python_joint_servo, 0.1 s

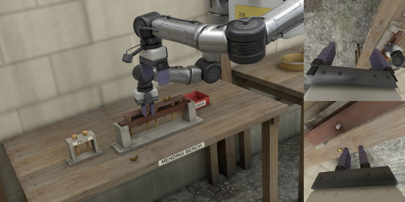R joints 4 9 4 103 10 -107 102, 419 -314 166, 1 0 -100, -97 24 -1, 24. L joints 80 15 -81 90 81 -96 73, 527 -1 437, 0 0 -100, 0 -100 0, 94. Torso joints 579. Base. Camera 1082 1049 862, -41 -82 -39, -86 49 -13
right.servo_j([0.074, 0.163, 0.075, 1.790, 0.170, -1.864, 1.777])
right.gripper.move(0.024)
left.servo_j([1.402, 0.262, -1.415, 1.564, 1.408, -1.679, 1.280])
left.gripper.move(0.094)
torso.move(0.579)
base.move(0.000, 0.000, 0.000)

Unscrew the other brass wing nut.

right.servo_j([-0.014, 0.077, 0.242, 1.954, 0.084, -1.960, 2.073])
left.servo_j([1.401, 0.261, -1.416, 1.563, 1.405, -1.678, 1.280])
torso.move(0.580)
